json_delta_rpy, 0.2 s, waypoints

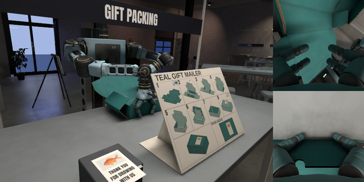R 569 -51 10, 4 0 -100, -2 -100 0, 63, tips 19 -39 123, 19 40 123, -19 40 123, -19 -40 123. L 374 54 136, -36 -70 -62, 35 -72 60, 38, tips 19 27 112, 19 -27 112, -19 -27 112, -19 27 111. Base. Camera 1175 -595 349, -75 61 -26, 62 78 3

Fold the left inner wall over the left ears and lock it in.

{"right": {"position": {"x": 0.3, "y": -0.2, "z": -5.7}, "rotation": {"roll": -0.1, "pitch": -0.6, "yaw": 0.1}, "grip": 0.57, "thumb": {"thumb_x": 0.0, "thumb_y": -1.0, "thumb_z": 0.0}, "index": {"index_x": 0.0, "index_y": 0.5, "index_z": 0.0}, "middle": {"middle_x": 0.0, "middle_y": -2.0, "middle_z": 1.9}, "ring": {"ring_x": 0.0, "ring_y": -1.1, "ring_z": 1.9}}, "left": {"position": {"x": -10.5, "y": 5.1, "z": -3.4}, "rotation": {"roll": -0.6, "pitch": 4.3, "yaw": -0.4}, "grip": 0.35, "thumb": {"thumb_x": 0.0, "thumb_y": -0.5, "thumb_z": -0.3}, "index": {"index_x": 0.0, "index_y": -0.6, "index_z": 0.7}, "middle": {"middle_x": 0.0, "middle_y": -0.1, "middle_z": 0.4}, "ring": {"ring_x": 0.0, "ring_y": 0.2, "ring_z": 0.0}}, "base": {"forward": 0.1, "left": -0.1, "turn_left": 0.0}}
